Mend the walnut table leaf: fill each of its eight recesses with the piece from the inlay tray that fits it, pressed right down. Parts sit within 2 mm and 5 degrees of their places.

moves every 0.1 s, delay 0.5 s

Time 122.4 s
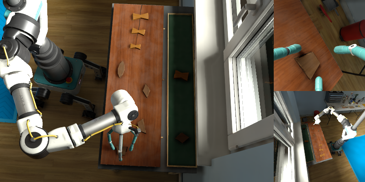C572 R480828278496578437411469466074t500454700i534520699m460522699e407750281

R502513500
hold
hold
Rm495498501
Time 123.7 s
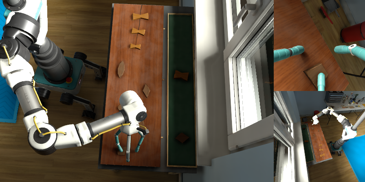C572 R488830278496578437411468466067t500459700i536521700m470522699e414750284

R476449502500486500500t500483500i514509500m499506501
R470449502500481500500t500483500i514508500m502505503
R467450502499477500500t500484499i514508499m497506502
R467452502499475500500t500487500i513507500m493506501
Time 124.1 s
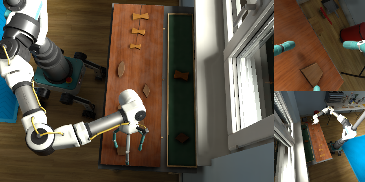C572 R488824278496578437412468466120t500438700i554531700m431532698e413748283

R470460501499477500500t500492500
R475468501500480501500
R483479501500487501500
R490487501500492501500i499500500
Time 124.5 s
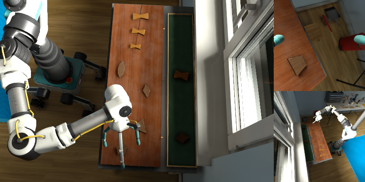C572 R481808278507578438418469451160t500414700i574543700m423544699e401744279

hold
R498497501500499500500
hold
hold
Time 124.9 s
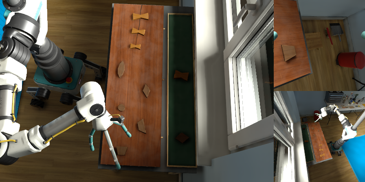C572 R473796278522578441432469434175t500404700i584548700m416548699e381745275

hold
hold
hold
hold
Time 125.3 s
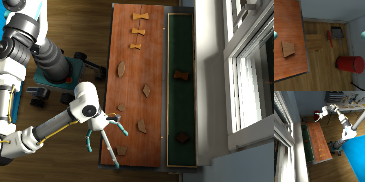C572 R471793278526578443437468429175t500403700i583548700m416548699e376745274

hold
hold
hold
hold
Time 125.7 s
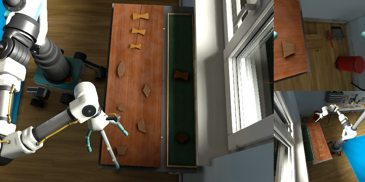C572 R471793278526578443437469429175t500403700i583548700m416548699e376746274

hold
hold
hold
hold
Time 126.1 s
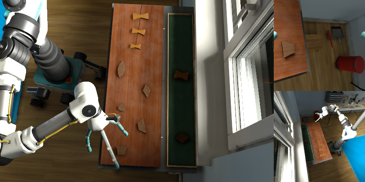C572 R471793278526578443437469429175t500403700i583548700m416548699e376745274

done
